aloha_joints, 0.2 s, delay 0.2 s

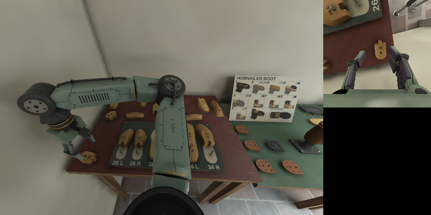R joints 7 105 -77 117 110 -95 37, 466 331 931, 0 -1 -100, -97 26 0, 63. Torso joints 614. Base. Camera 240 3 1352, 76 3 -65, 4 -100 0
[0.129, 1.841, -1.336, 2.045, 1.925, -1.654, 0.654, 0.53, 0.614, 0.000, 0.000, 0.000]

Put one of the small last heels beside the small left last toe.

[0.082, 1.802, -1.371, 2.050, 1.872, -1.636, 0.566, 0.53, 0.614, 0.000, 0.000, 0.000]
